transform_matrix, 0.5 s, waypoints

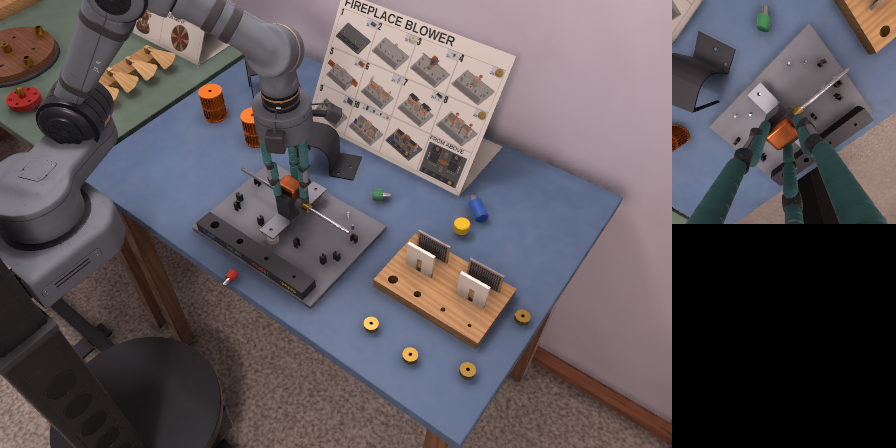R 413 -251 117, 0 0 -100, 0 -100 0, 43. Base. Camera -144 -841 940, 49 43 -76, 62 -78 -3
matrix: 1.000 -0.001 -0.001 0.413 -0.001 -1.000 0.003 -0.251 -0.001 -0.003 -1.000 0.117; gripper: 0.043
base: 0.000 0.000 0.000

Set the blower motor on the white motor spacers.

matrix: 1.000 0.008 -0.001 0.412 0.008 -1.000 0.003 -0.251 -0.001 -0.003 -1.000 0.112; gripper: 0.033
